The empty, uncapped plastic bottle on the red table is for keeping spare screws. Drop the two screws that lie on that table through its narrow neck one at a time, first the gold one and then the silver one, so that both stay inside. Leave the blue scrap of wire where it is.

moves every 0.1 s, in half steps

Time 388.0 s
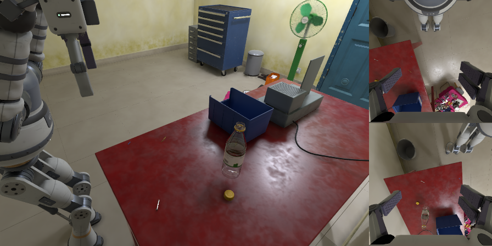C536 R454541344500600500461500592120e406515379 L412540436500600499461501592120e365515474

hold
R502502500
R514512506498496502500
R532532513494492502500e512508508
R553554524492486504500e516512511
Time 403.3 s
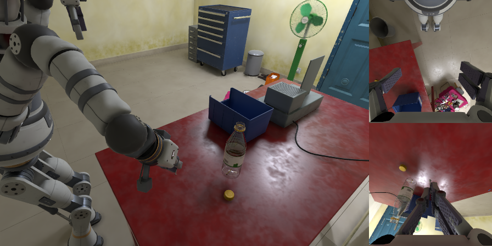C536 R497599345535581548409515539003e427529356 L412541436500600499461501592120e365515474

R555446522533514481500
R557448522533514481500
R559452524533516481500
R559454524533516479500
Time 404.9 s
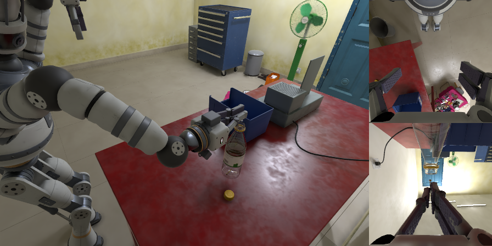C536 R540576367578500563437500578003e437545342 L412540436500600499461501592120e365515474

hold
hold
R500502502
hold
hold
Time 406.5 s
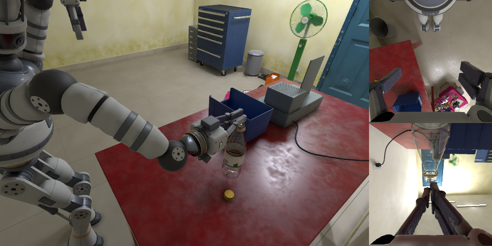C536 R540580367578500563437500578003e438546342 L412540436500600499461501592120e365515474

hold
hold
hold
hold
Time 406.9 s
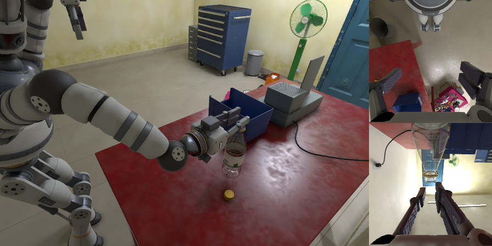C536 R540580367578500563437500578022e437546342 L412540436500600499461501592120e365515474

hold
hold
hold
R500500498
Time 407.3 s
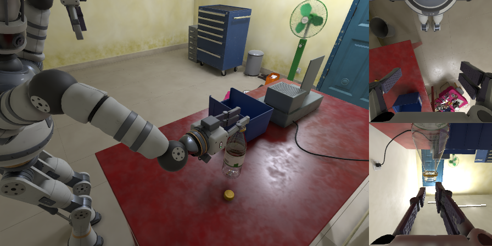C536 R540579367578500563437500578022e437546342 L412540436500600499461501592120e365515474

hold
hold
hold
hold
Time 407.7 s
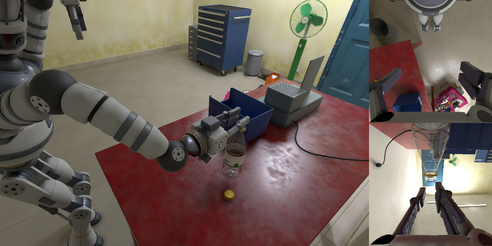C536 R540579367578500563437500578022e437546342 L412540436500600499461501592120e365515474

R490490496500500500538e494486504
R476482491
R447468482
R427466475
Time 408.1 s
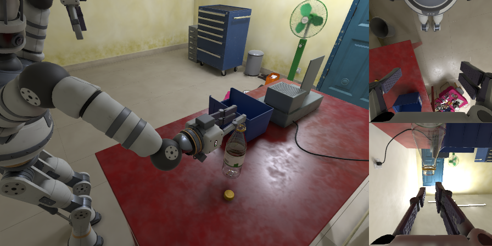C536 R535576365578500563437500578022e434541341 L412541436500600499461501592120e365515474

R419464473e441436482
R429472476e456448506
R449482484e473464517
R470484491e483476515
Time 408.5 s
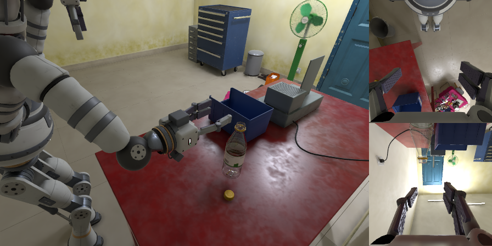C536 R521570360578500562438500578060e424530340 L412540436500600499461501592120e365515473

R486494496e494492508
hold
R500500500
hold
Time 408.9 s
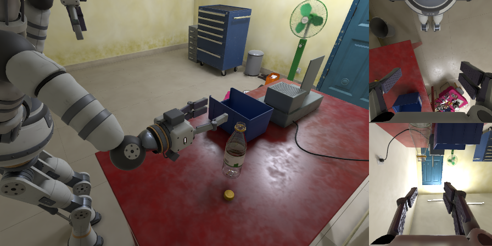C536 R519569359578500563437500578060e423528341 L412540436500600499461501592120e365515474

hold
hold
hold
hold
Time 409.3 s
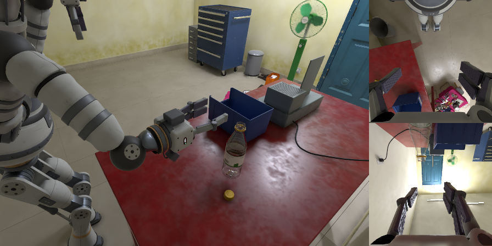C536 R519569359578500563437500578060e423529341 L412540436500600499461501592120e365515474

hold
hold
hold
hold
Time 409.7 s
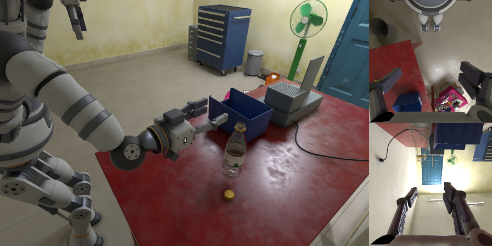C536 R519569359578500563437500578060e423529341 L412540436500600499461501592120e365515474

done
